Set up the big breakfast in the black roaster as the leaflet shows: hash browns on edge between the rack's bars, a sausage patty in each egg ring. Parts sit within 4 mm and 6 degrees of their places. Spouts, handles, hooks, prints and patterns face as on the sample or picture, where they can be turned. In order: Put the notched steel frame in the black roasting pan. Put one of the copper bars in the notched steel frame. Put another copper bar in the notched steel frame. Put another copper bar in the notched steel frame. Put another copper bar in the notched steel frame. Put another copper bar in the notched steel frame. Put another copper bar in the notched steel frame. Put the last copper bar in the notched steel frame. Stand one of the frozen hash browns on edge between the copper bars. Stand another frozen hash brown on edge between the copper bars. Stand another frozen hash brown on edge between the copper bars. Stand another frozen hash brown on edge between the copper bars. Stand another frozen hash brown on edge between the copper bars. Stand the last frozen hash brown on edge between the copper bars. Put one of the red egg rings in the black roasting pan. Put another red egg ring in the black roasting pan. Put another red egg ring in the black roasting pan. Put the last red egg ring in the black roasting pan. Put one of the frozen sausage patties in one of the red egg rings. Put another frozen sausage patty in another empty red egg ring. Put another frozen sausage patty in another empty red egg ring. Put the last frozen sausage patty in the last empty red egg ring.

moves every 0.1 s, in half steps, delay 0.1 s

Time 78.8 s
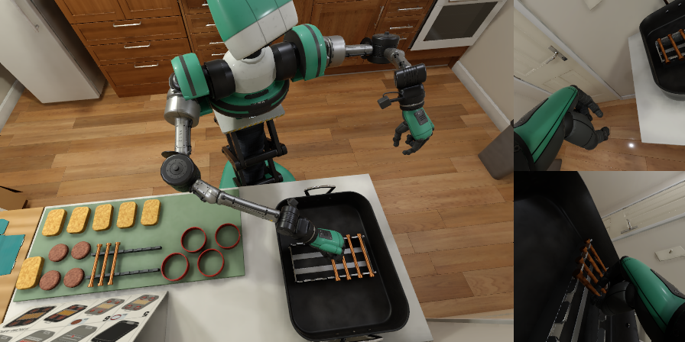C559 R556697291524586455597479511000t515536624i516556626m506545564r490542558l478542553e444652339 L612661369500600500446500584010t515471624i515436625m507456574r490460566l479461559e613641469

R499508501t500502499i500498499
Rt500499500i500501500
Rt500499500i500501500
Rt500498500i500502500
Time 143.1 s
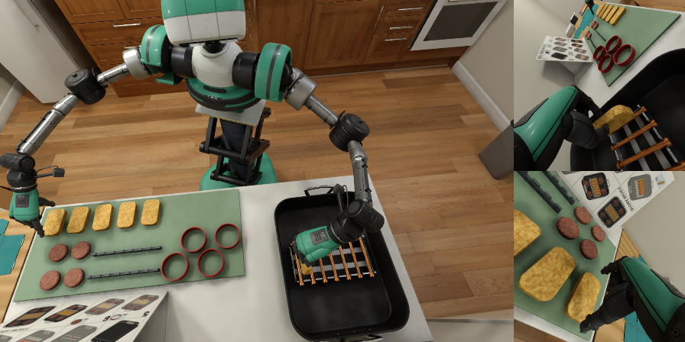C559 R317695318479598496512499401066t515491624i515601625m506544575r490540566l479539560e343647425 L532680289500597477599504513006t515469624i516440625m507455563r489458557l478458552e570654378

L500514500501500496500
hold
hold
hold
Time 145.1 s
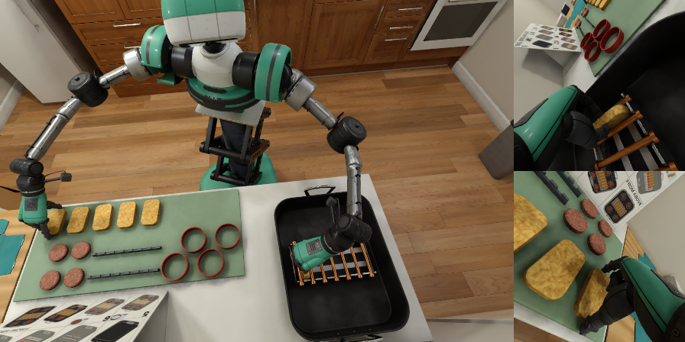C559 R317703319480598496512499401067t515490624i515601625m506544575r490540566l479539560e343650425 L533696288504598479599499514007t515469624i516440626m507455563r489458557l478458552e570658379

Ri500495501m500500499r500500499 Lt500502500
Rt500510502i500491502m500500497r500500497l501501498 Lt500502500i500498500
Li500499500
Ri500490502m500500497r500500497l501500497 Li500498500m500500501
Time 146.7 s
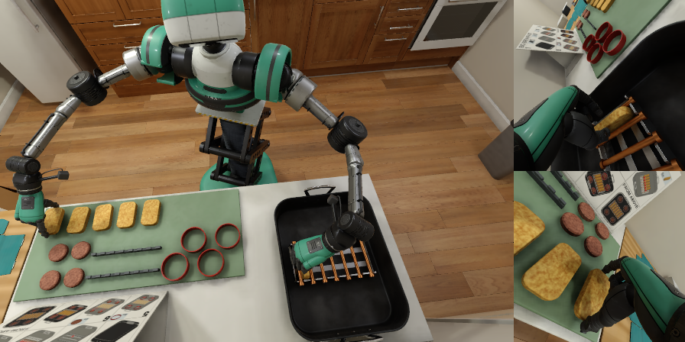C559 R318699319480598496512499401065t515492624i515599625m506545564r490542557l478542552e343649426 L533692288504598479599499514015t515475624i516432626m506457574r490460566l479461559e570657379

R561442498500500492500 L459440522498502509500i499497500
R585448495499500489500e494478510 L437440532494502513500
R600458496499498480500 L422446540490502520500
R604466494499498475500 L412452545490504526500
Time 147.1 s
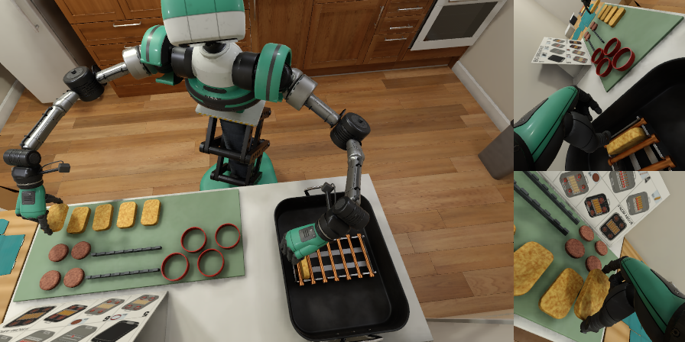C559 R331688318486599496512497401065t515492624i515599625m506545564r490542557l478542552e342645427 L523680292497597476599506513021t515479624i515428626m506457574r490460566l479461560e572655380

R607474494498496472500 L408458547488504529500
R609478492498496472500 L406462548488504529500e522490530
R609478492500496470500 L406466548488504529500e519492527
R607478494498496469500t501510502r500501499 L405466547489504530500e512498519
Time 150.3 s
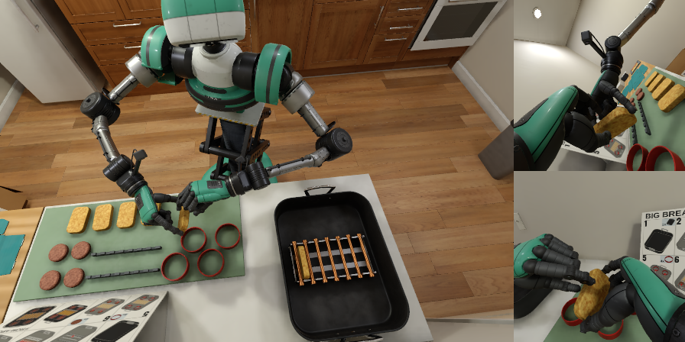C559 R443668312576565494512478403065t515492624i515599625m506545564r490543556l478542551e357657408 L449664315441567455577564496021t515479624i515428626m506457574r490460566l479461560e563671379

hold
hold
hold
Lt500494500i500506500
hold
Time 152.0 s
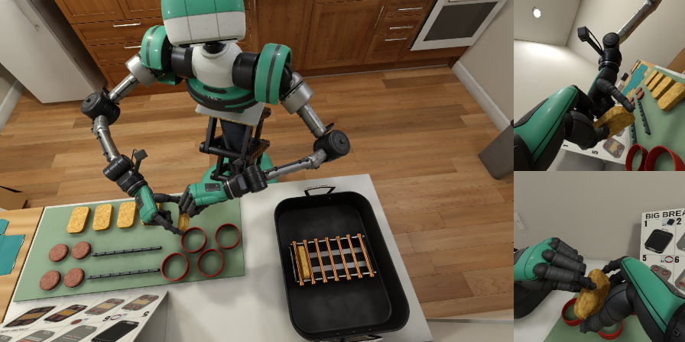C559 R443668312576565494512478403065t515492624i515599625m506545564r490543556l478542551e357657408 L447665314441567455577564496006t515470624i516441626m506457570r490460562l479460556e561672378

Lm500500497r500500497l500500498
Rt500507502i500493502
Rt500502501i500498501 Li501508497m500500497r500499498l500499498
Rt500499500i500501500
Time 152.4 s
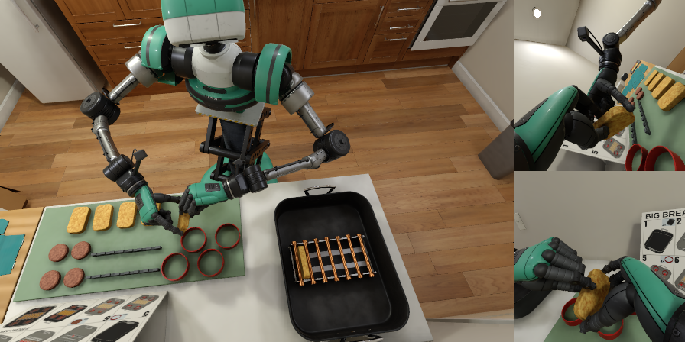C559 R443668312576565494512478403066t515491624i515600625m506545564r490543556l478542551e357657408 L447665314441567455577564496006t515470624i516441626m506456567r490460559l479460553e561672378

hold
Rt500499500i500501500 Li501508498m500499498r499499499l500499499
Rt500499500i500502500
Rt500497499i500506498m500500502r500499501l500499501
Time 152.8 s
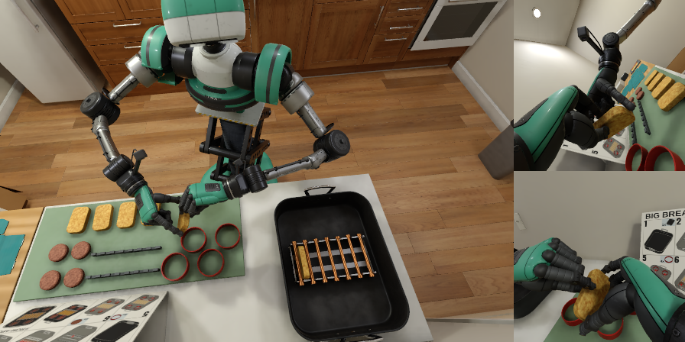C559 R443668312576565494512478403070t515489623i515602625m506545564r490543556l478542551e357657408 L447665314442567455577564496006t515470624i516441626m506456564r490459558l478459552e561672378

Ri500504499m500499505r500499504l500498504 Lr500499499
R497498500t500499500m500499507l500499503
R490492502t500501500i500501500m500499507r500499507l501498503
R480484501r500499505l501499504
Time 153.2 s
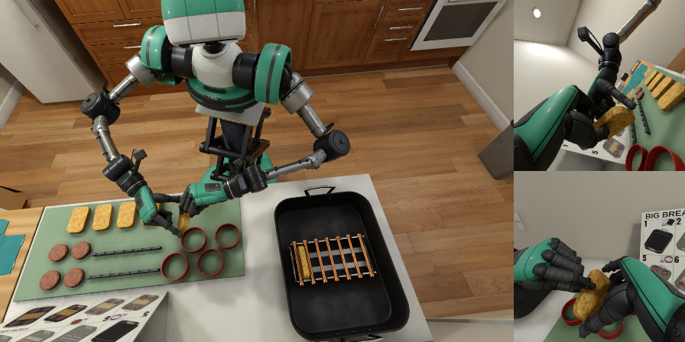C559 R442667312576565494512478403074t515486623i515606623m506544570r490541560l478540555e357657408 L447665314441567455577564496006t515470624i516441626m506455564r490458557l478458552e561672378

R473476503m500500503r500499504l501499504
R468476503t500504502i500498501r500500502l500500503 L503498500
R464484508500500503500t500507502i500497501 L514498496501500499500
R460498512502502507500t500510503i500492502m500500498r500500498l500501499 L531500493502498494500
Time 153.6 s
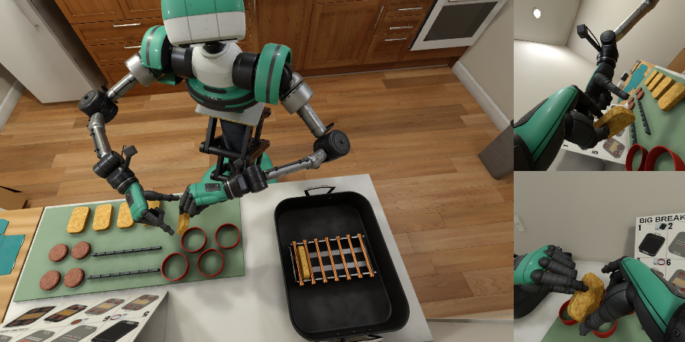C559 R437663312576565494511478403068t515490624i515604624m506543574r490540566l478539559e355656410 L448665314441567455577564496006t515470624i516441626m506455564r490458557l478458552e561672378

R453516517504504517500t499500500i500499500m500500501r500500501l501500500e477482525 L557500484505498491500
R450532523504504525500t500497499m500500501r500500501e475476528 L580500480505500488500
R449540527505504534500t500496499 L599498473506500487500
R452546527506506538500i500501500 L609500471509498484500
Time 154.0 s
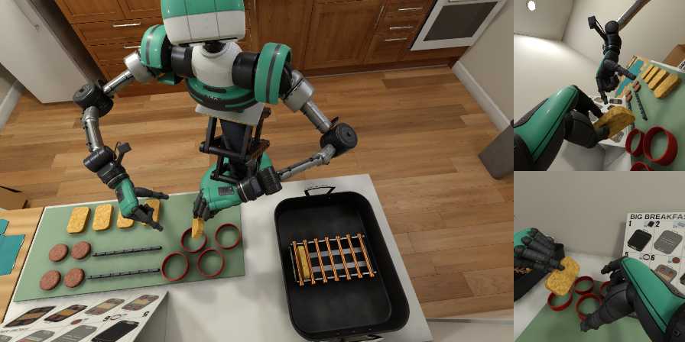C559 R427668316567574494512481402065t515493624i515601625m506543574r490540566l479539559e350653415 L460665311446572456580559499006t515470624i516441626m506455564r490458557l478458552e566668381

R455546524507506541500 L611498468509498484500e540456525
R457548524507506541500 L613500469509498484500
R459548525505506539500 L613500469509498484500
R457548524505506539500 L613500469510498482500
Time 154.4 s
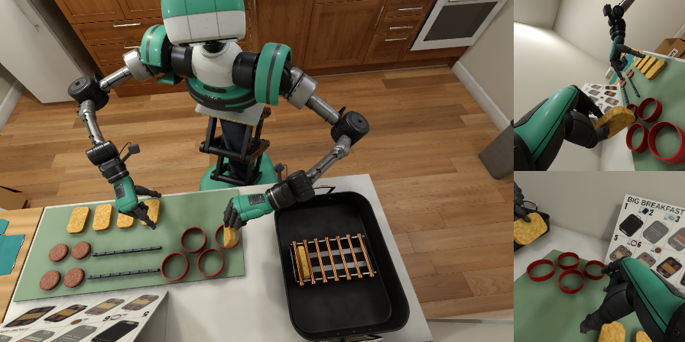C559 R417678321544590495511489401066t515491624i515602625m506543574r490540566l479539559e347649419 L483666305455580460586551503006t515470624i516441626m506455564r490458557l478458552e574660387

R457550524505506539500 L611500468510498482500
R459552525506506538500 L611500468510498482500
R462548525506506538500 L611502468509498481500e507474498
R464544522506506535500 L613502469507498483500e502478491
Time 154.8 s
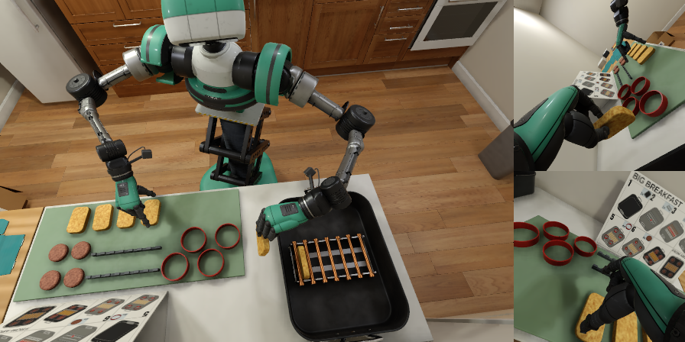C559 R407689326518598497509495401066t515491624i515602625m506543574r490540566l479539559e345648421 L506666299464587466591540507006t515470624i516441626m506455564r490458557l478458552e577655389

R473534516504504528500 L613508469507498483500e498486490
R481524510502504518500 L610518469509498484500
R492512506 L599530470509496484500
R497504503 L586544475509498484500
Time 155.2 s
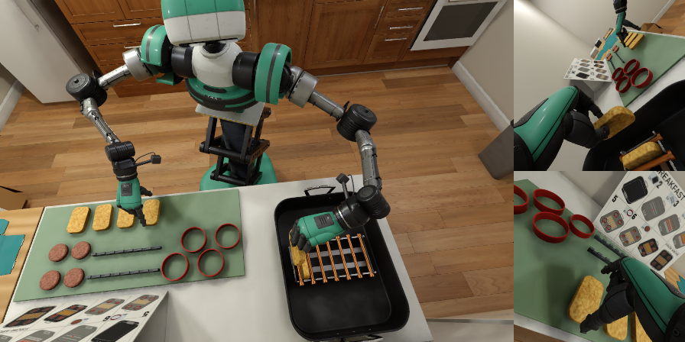C559 R401695329501600499506499400066t515491624i515602625m506543574r490540566l479539559e345648421 L529669293474592470595530510006t515470624i516441626m506455564r490458557l478458552e577652387

L565554481508498485500
L545560486506498487500
L524556492504498490500
L511542497504498493500
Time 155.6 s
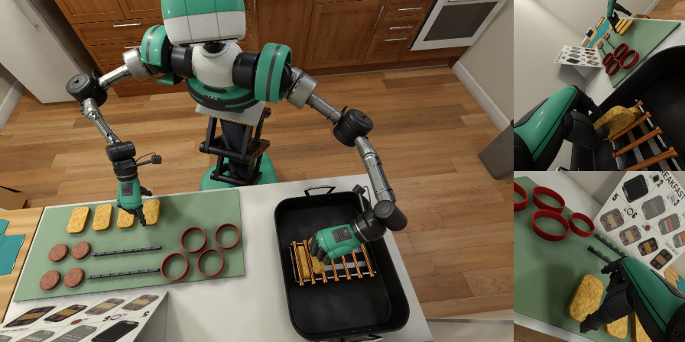C559 R401695329501600499506499400066t515491624i515602625m506543574r490540566l479539559e345648421 L542680290483595475597521513006t515470624i516441626m506455564r490458557l478458552e574654383

L503524500
hold
hold
hold
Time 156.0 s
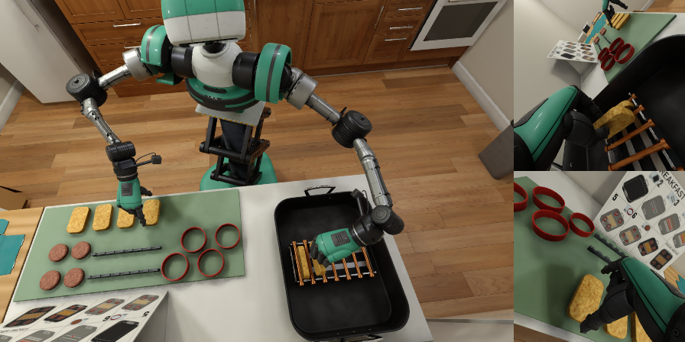C559 R401695329501600499506499400066t515491624i515602625m506543574r490540566l479539559e345648421 L542685290485596476597518514006t515470624i516441626m506455564r490458557l478458552e573655383

hold
Rt500496499i500504499 L500504500499500499500
R500502500 L500510500
R499506501501500501500 L501520501499502499500
R500514503 L501528499499502499500
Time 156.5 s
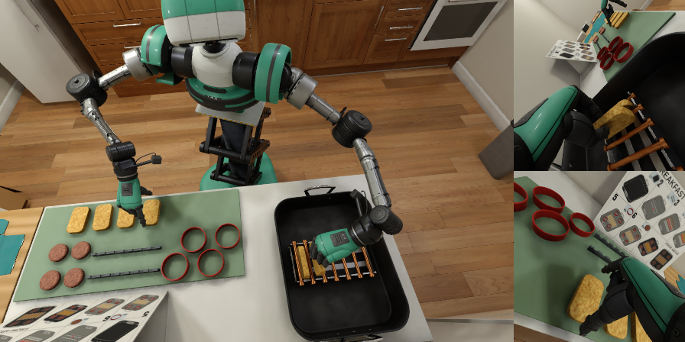C559 R401696329501600499506499400071t515488623i515604624m506543574r490540566l479539559e345648421 L543686290486596475597518513006t515470624i516441626m506455564r490458557l478458552e574655383

R501520501500498503500 L501530499
R501526501 L500528500
R500524500e500502500 L499526501
R499522501 L497526500
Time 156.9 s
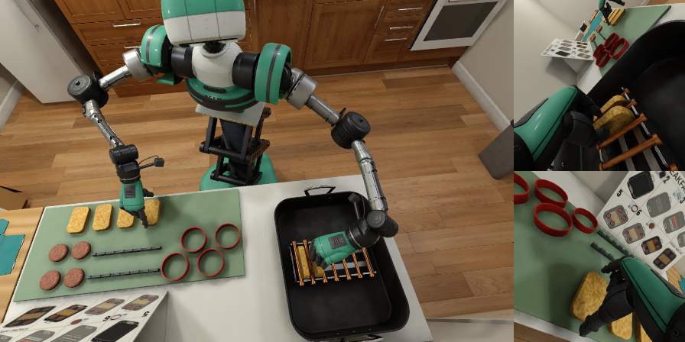C559 R401700329499600500507500400071t515488623i515604624m506543574r490540566l479539559e346649421 L543692289486596475598517513006t515470624i516441626m506455564r490458557l478458552e573657383

R500516500 L499522501
R500514500 L500516500
R500508500 L500506500
hold
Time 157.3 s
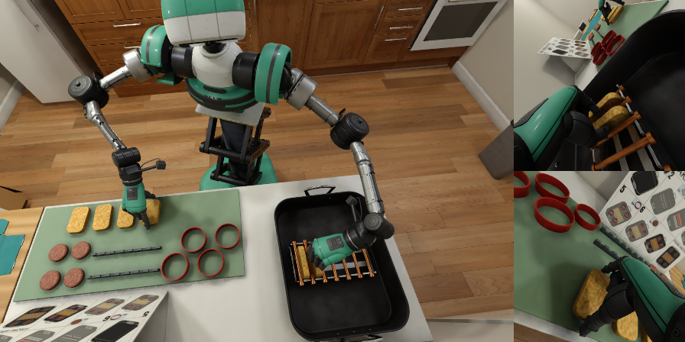C559 R401703329499600499507499400071t515488623i515604624m506543574r490540566l479539559e346650421 L542696289486596475598517513006t515470624i516441626m506455564r490458557l478458552e573659384

hold
Rt500504501i500497501 Lt500493498i501506498
Rt500506501i500495501 Lt500498499i500502499
Rt500505501i500497501 Lt500501500i500499500
Rt500506502i500497501m500500499r500500499 Lt500501500i500499500
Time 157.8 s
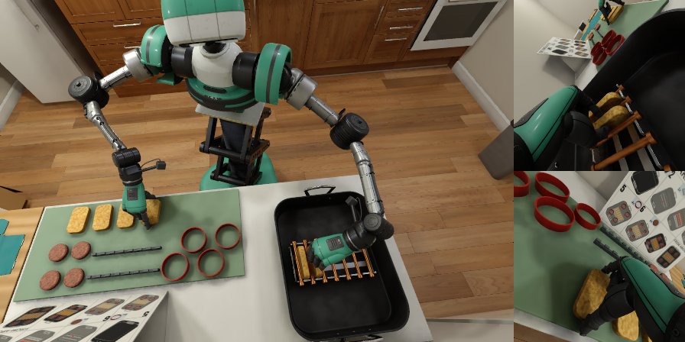C559 R401704329499600499507499400069t515489623i515602625m506543574r490540566l479539559e346650421 L542696289486596475598517513007t515470624i516441626m506455564r490458557l478458552e573659384

Rt500511504i500494502m500500497r500500497l500500498 Lt500502500i500498500
Ri500493502 Lt500502500i499498500
Ri500491502m500500497r500500497l501500497 Lt500503500i499497500
Rm500500497r500500497 Lt500501500
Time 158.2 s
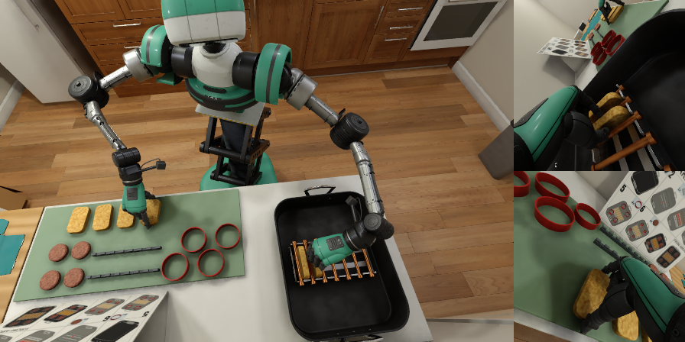C559 R401704329499600499507499400067t515491624i515602625m506544572r490540564l479539558e346650421 L542696289486596475598517513011t515473624i515439626m506455564r490458557l478458552e573659384

Ri500492502m500500497r500500497l501501497 Lt500498500i500496500m500501503r500501502l500501502
Li500498500m500502504r500501504
Rt500509502i500492502m500500497r500500497l500500498 Lm500502505l501503504
Rm500500497r500501497l500501498 Lm500500506
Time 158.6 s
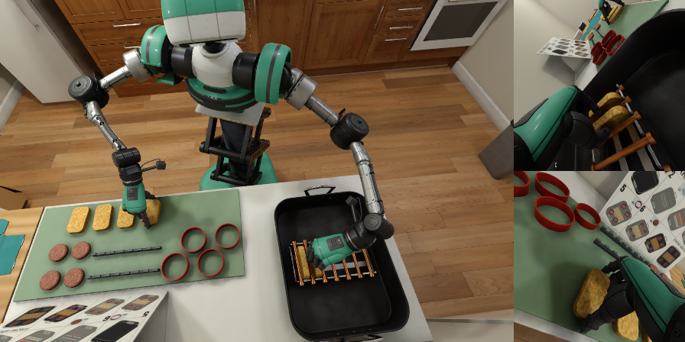C559 R401704329499600499507499400066t515491624i515602625m506544569r490540560l479540554e346650421 L542696289486596475598517513011t515472624i515435626m506457566r490459559l478459553e573659384

Lm500499504r500500502l501501503
Rm500501497l500501499 Lm500499503r500500502
Lr500500502
Rt500508502r499501499l500501499 Lr500500502l500500501
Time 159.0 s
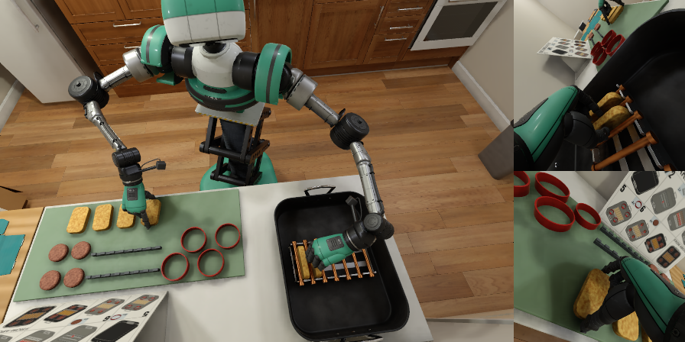C559 R401704329499600499507499400066t515492624i515602625m506544565r490541558l479541552e346650421 L542696289486596475598517513011t515472624i515435626m506457572r490459562l479461557e573659384

R500492500 L500492500l500500501
R500480500 L501480501r500501501
R505466497500500497500 L497466503t500505500i500495500m500500501r500501501l500500501e507482501
R515456495500500494500 L488458508t500507500i500493500r500501501l500500501
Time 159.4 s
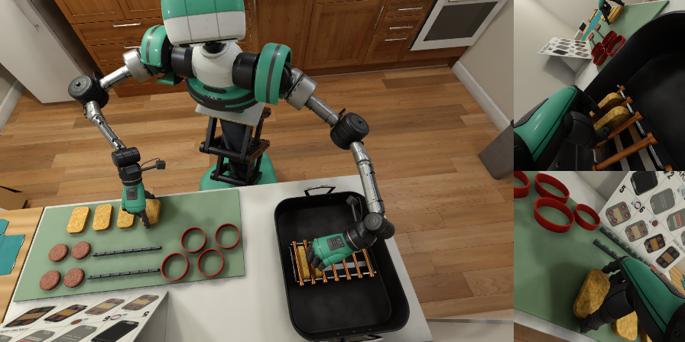C559 R401702329499600499507499400067t515491624i515602625m506545564r490542557l478542551e346650421 L543695289486596475598517513011t515472624i515435626m507457572r490459564l479461558e573658383

R528448490499498486500 L465454515499500501500m500500501r500500501l500500501
R539448484499496475500 L439452526498500506500r500500501
R544452480497494465500 L417450533494502510500r500500501
R544460480496494462500 L403452540492502515500m500500501
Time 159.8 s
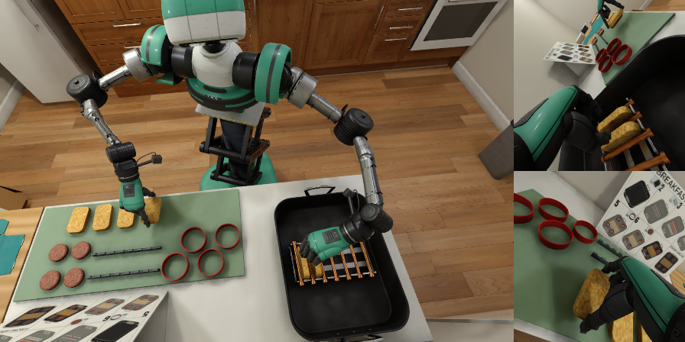C559 R407693327509600499508498400067t515491624i515602625m506545564r490542557l478542551e346648419 L536686292485595474597519513021t515478624i515428626m507457574r490460565l478461559e576654386

R544464480496494459500 L398456543491502519500e521476527
R546464479496494459500 L396460544490504520500e520474526
R546466479496494459500 L398462543489504522500e514482520
R546468479496494459500 L396462542489504525500e509492516
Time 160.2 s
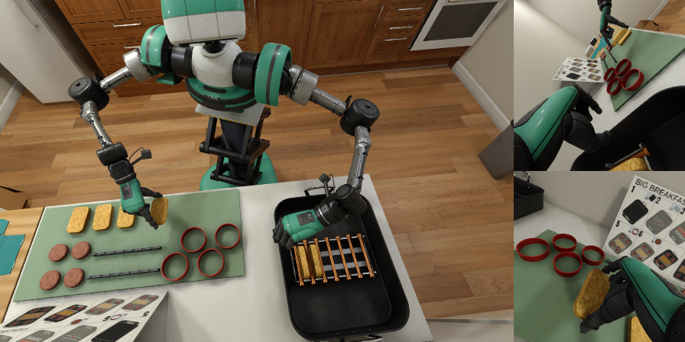C559 R417685323536593498511493401067t515491624i515602625m506545564r490542557l478542551e347650418 L516677300475591468595530510021t515478624i515428626m507457574r490460566l478461559e580650391

R547468477496494459500 L396460542489502525500
R548470479496494459500 L395462543489502522500
R548468479496494459500 L396462542489504522500
R547470480496496459500 L396462542489504522500
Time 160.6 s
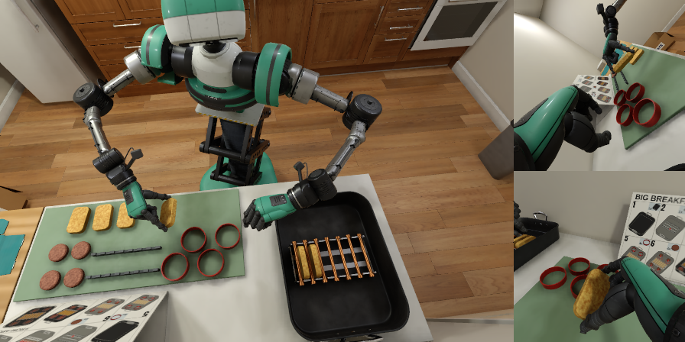C559 R427678318561580498513487402067t515491624i515602625m506545564r490542557l478542551e350654415 L495669308461584462590544505021t515478624i515428626m507457574r490460566l478461559e581649393

R548470479496496459500 L398464540489504522500
R547472480495494461500e527534481 L396464539489502522500
R540476482495494466500 L397468534491502519500
R530482487499496475500 L401474530494502513500
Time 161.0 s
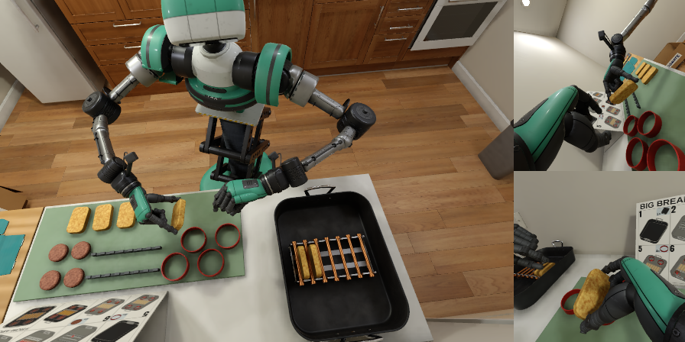C559 R438671314580560499513481403067t515491624i515602625m506545564r490542557l478542551e355661412 L473661315449574457582557499021t515478624i515428626m507457574r490460566l478461559e578656390

R518488492499498483500 L416484522495502509500
R508494497 L440496511e470518468
L465504501
hold
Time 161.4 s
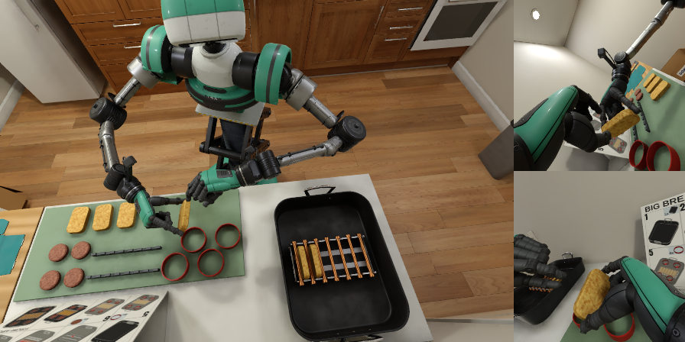C559 R442668312587549500512479403067t515491624i515602625m506545564r490542557l478542551e359665410 L456657320443569455578562496021t515478624i515428626m507457574r490460566l478461559e571661382

hold
hold
hold
L497506497500500503500
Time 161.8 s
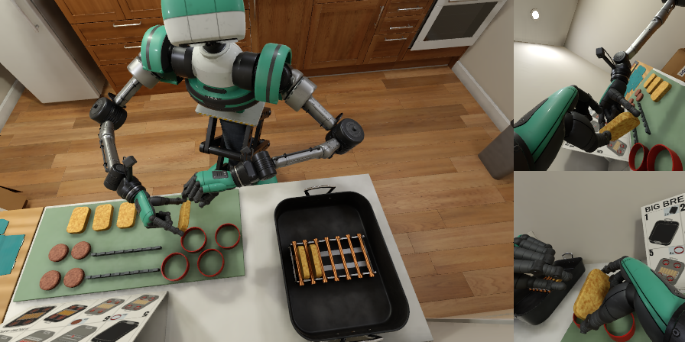C559 R442668312587549500512478403067t515491624i515602625m506545564r490542557l478542551e359665410 L454658320443569455578562496021t515478624i515428626m507457574r490460566l478461559e569662381

L494512492
L487520488500500506500
L482524484499500507500
L481526483
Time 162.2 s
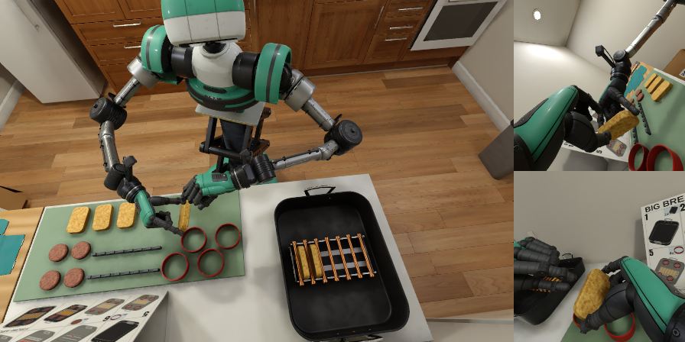C559 R442668312587549500512479403067t515491624i515602625m506545564r490542557l478542551e359665410 L452660318442568455577564496021t515478624i515428626m507457574r490460566l478461559e568664380

L481520486
L484516488
L488512492
L494506495
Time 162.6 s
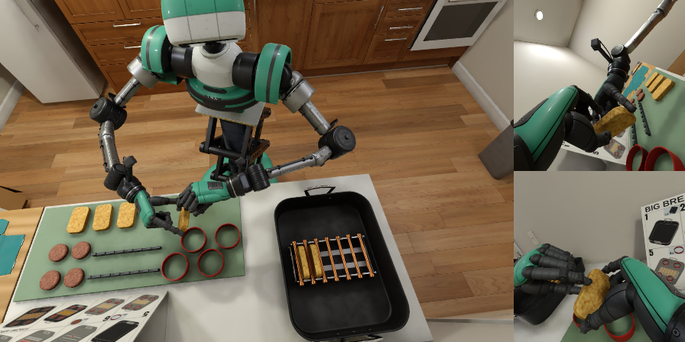C559 R442668312587549500512479403067t515491624i515602625m506545564r490542557l478542551e359665410 L448665315440566455576565496021t515478624i515428626m507457574r490460566l478461559e564668379

hold
hold
Lt500497500i500504499
Lt500495500i500507499
hold
